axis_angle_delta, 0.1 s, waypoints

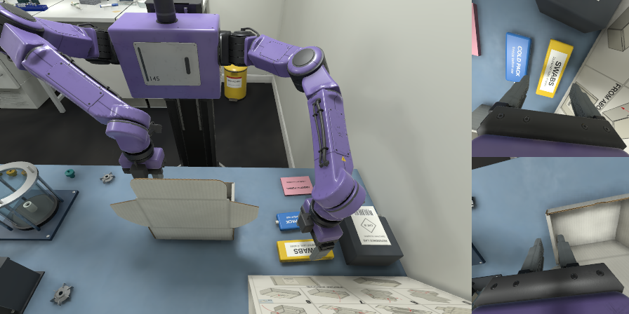R 496 -8 133, 1 0 -100, 2 100 0, 30. L 632 411 86, -1 -1 -100, 99 17 -1, 80. Base. Camera 876 211 655, -68 2 -73, 1 100 2

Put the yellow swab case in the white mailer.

right position: 0.1 0.0 0.0; rotation: -0.01 -0.93 -0.37 0.4
left position: 0.5 0.5 -2.5; rotation: 0.04 -0.11 -0.99 5.0
base: 0.0 0.0 0.0
